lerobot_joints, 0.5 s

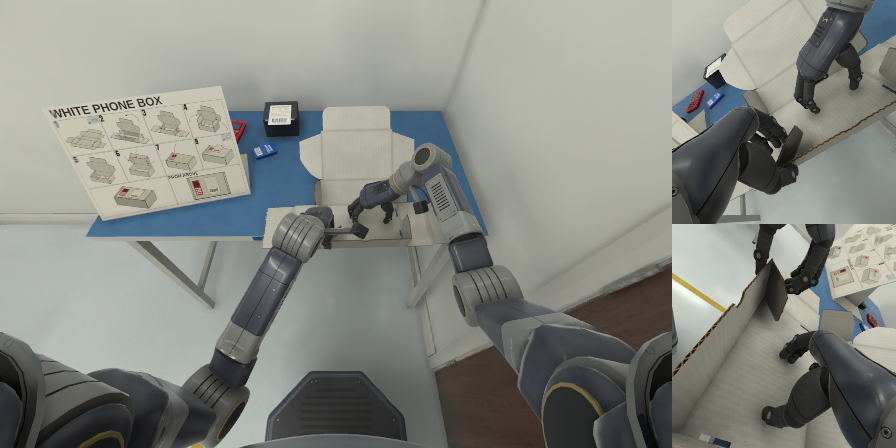R joints 12 45 -24 51 54 -87 -81, 558 -98 817, 1 1 -100, 3 100 1, 70, tips 16 3 124, 24 88 125, 7 89 125, -10 40 65, -21 39 58. L joints -19 11 -12 103 -11 -76 32, 469 17 862, 5 -15 -99, -100 0 -5, 31, tips 15 -27 124, 21 -70 125, 4 -75 125, -12 -70 122, -28 -72 109. Torso joints 594. Base. Head 0 55. Camera 103 0 1445, 57 0 -82, 0 -100 0
{"right_j1.pos": 11.5, "right_j2.pos": 44.6, "right_j3.pos": -24.4, "right_j4.pos": 51.2, "right_j5.pos": 53.8, "right_j6.pos": -86.5, "right_j7.pos": -81.3, "right_grip.pos": 73, "right_thumb_x.pos": 15.8, "right_thumb_y.pos": 3.3, "right_thumb_z.pos": 123.8, "right_index_x.pos": 24.0, "right_index_y.pos": 87.6, "right_index_z.pos": 125.0, "right_middle_x.pos": 6.8, "right_middle_y.pos": 88.7, "right_middle_z.pos": 124.7, "right_ring_x.pos": -10.0, "right_ring_y.pos": 40.1, "right_ring_z.pos": 64.6, "right_little_x.pos": -21.5, "right_little_y.pos": 39.2, "right_little_z.pos": 58.4, "left_j1.pos": -18.7, "left_j2.pos": 11.4, "left_j3.pos": -11.7, "left_j4.pos": 103.3, "left_j5.pos": -11.2, "left_j6.pos": -76.2, "left_j7.pos": 32.3, "left_grip.pos": 32, "left_thumb_x.pos": 15.0, "left_thumb_y.pos": -27.0, "left_thumb_z.pos": 123.8, "left_index_x.pos": 20.8, "left_index_y.pos": -70.3, "left_index_z.pos": 125.1, "left_middle_x.pos": 3.9, "left_middle_y.pos": -74.7, "left_middle_z.pos": 124.9, "left_ring_x.pos": -12.4, "left_ring_y.pos": -70.3, "left_ring_z.pos": 121.5, "left_little_x.pos": -27.7, "left_little_y.pos": -71.6, "left_little_z.pos": 109.4, "t1.pos": 594.4, "forward.pos": 0.0, "left.pos": 0.0, "turn_left.pos": 0.0, "pan.pos": 0.0, "tilt.pos": 55.0}

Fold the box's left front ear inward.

{"right_j1.pos": 11.4, "right_j2.pos": 44.4, "right_j3.pos": -24.5, "right_j4.pos": 50.0, "right_j5.pos": 53.6, "right_j6.pos": -85.9, "right_j7.pos": -81.8, "right_grip.pos": 71, "right_thumb_x.pos": 15.4, "right_thumb_y.pos": 5.4, "right_thumb_z.pos": 124.1, "right_index_x.pos": 24.0, "right_index_y.pos": 88.4, "right_index_z.pos": 125.0, "right_middle_x.pos": 6.6, "right_middle_y.pos": 88.0, "right_middle_z.pos": 125.1, "right_ring_x.pos": -10.1, "right_ring_y.pos": 40.3, "right_ring_z.pos": 64.2, "right_little_x.pos": -21.2, "right_little_y.pos": 39.2, "right_little_z.pos": 58.4, "left_j1.pos": -20.7, "left_j2.pos": 13.8, "left_j3.pos": -12.5, "left_j4.pos": 100.9, "left_j5.pos": -13.4, "left_j6.pos": -78.6, "left_j7.pos": 37.5, "left_grip.pos": 8, "left_thumb_x.pos": 16.8, "left_thumb_y.pos": -44.0, "left_thumb_z.pos": 119.2, "left_index_x.pos": 20.8, "left_index_y.pos": -59.2, "left_index_z.pos": 122.7, "left_middle_x.pos": 3.9, "left_middle_y.pos": -70.6, "left_middle_z.pos": 124.2, "left_ring_x.pos": -12.4, "left_ring_y.pos": -69.7, "left_ring_z.pos": 121.6, "left_little_x.pos": -27.7, "left_little_y.pos": -71.0, "left_little_z.pos": 109.4, "t1.pos": 593.9, "forward.pos": 0.0, "left.pos": 0.0, "turn_left.pos": 0.0, "pan.pos": -0.1, "tilt.pos": 55.0}
